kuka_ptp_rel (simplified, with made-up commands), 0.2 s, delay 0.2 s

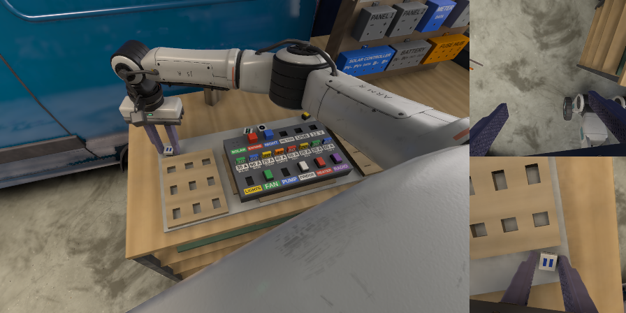R joints 78 8 -84 60 -102 88 82, 556 -43 33, 0 0 -100, 51 86 0, 35. L joints 121 79 -92 111 -73 114 -133, 349 400 276, 0 0 -100, 20 -98 0, 128. Torso joints 284. Base. Head -28 53. Camera 135 -34 503, 53 -28 -80, -47 -88 0

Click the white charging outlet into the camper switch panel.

R: GRIP(0.0)
